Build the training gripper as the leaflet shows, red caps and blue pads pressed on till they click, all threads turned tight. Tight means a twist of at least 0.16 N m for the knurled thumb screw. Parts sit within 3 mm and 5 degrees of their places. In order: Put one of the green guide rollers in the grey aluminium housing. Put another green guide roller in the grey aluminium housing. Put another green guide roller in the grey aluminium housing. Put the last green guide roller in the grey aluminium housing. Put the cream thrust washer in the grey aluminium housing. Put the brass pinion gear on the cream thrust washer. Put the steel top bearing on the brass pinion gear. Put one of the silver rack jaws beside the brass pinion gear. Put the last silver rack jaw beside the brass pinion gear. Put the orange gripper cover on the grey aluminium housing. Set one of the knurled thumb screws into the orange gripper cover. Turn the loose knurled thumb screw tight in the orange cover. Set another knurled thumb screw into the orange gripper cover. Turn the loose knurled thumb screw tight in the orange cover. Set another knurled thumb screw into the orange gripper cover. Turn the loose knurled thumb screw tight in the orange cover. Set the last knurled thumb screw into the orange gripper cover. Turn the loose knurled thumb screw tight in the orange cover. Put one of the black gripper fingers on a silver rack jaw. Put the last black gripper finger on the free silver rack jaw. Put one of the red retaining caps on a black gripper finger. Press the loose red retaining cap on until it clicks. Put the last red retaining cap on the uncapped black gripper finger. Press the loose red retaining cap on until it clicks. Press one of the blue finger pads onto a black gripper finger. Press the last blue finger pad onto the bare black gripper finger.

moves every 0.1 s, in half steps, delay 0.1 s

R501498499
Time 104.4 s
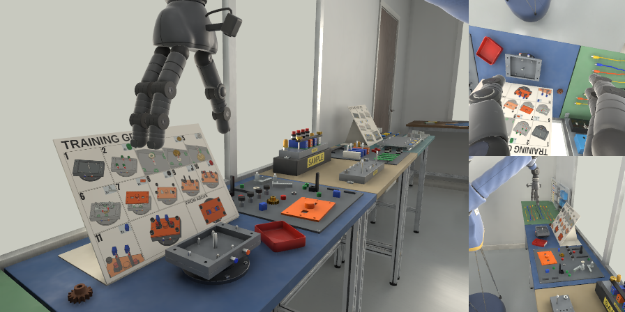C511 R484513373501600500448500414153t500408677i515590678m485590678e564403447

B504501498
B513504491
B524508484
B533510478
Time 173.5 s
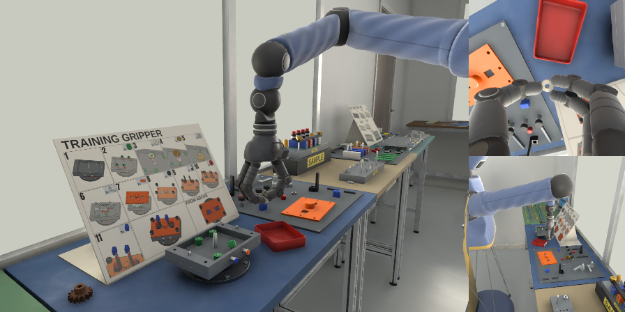C511 R518569448500600501414501449012t500481658i515516660m485516660e583444523

R445490404499478502500e420498443
R445492404499476502500e422498440
R445490404499476502500e423498433
R445492404500478500500e426500433
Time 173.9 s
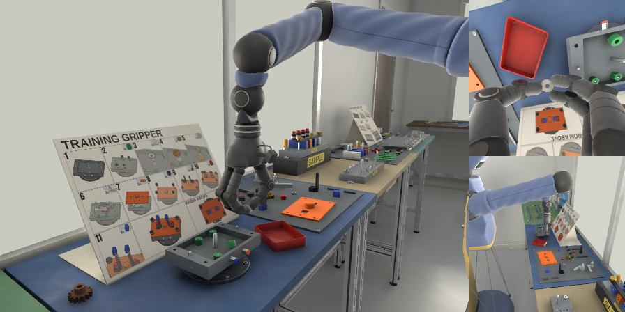C511 R505568427500600501424501435012t500481658i515516660m485516660e564443508

R447492406500478500500e430500431
R450492411499478502500e439500432
R456492423499480502500e450500441
R465496440499486502500e463502453
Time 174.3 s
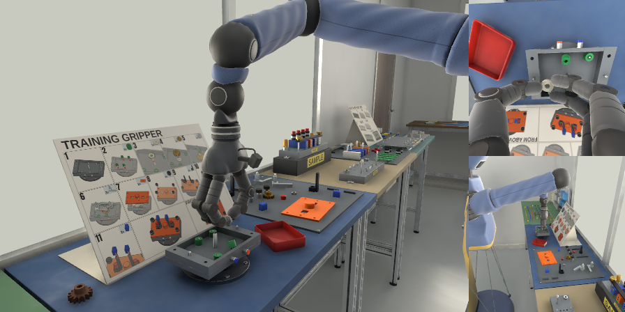C511 R495567409500600501435501424012t500481658i515516660m485516660e550442493

R474498455499490502500
R487506475
R496510489500498500500
R501508498
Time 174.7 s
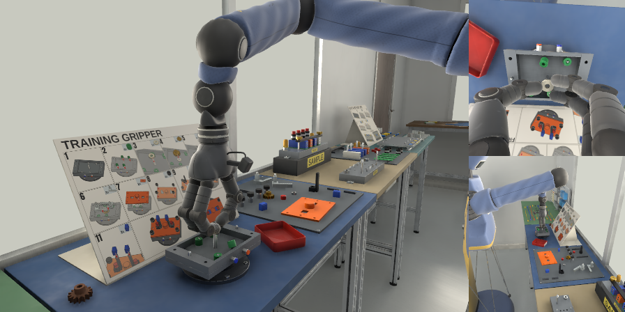C511 R491568403500600500439501421012t500481658i515516660m485516660e546443487

R501504498
hold
hold
hold
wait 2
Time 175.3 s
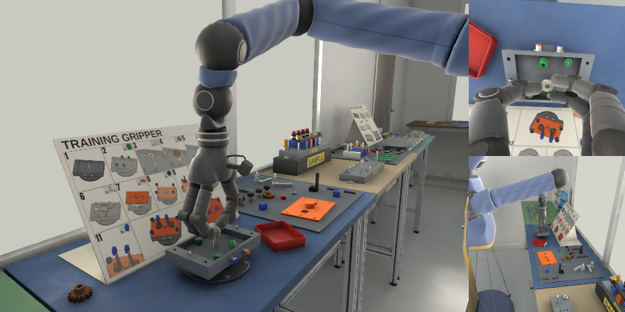C511 R491569403500600500439500421012t500481658i515516660m485516660e546443487

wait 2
R502500497502498501500
R502504497503498500500
R502510497
R501516496503500500500
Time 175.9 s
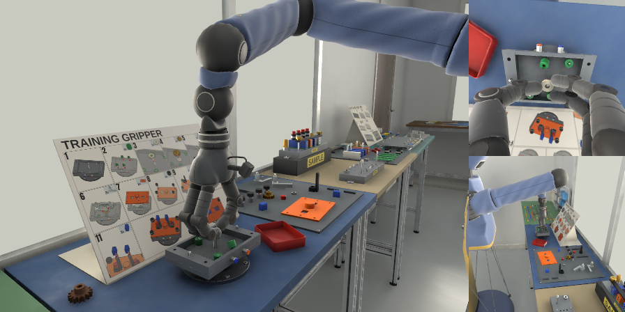C511 R491570403500600501440501420012t500481658i515516660m485516660e545444487

R500524497
R500526497
R501522498
R501518498
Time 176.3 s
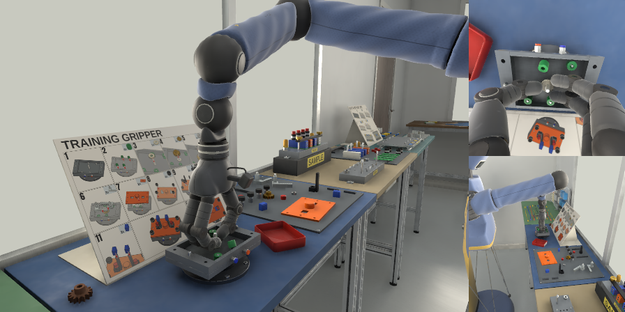C511 R491575403500600502440502420012t500481658i515516660m485516660e543447486

hold
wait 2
Rt500501500i500499500m500499500
Rt500499500i500499500m500499500
Rt500498500i500502500m500502500
